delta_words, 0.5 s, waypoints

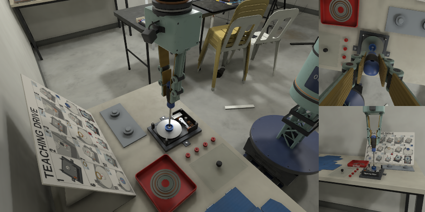R 26 371 465, 0 100 0, -59 0 81, 30. Base. Camera 1360, -2 68 73, 100 3 0

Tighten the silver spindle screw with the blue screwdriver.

R up 3 away 2 ccw 42 close 9 B500500500
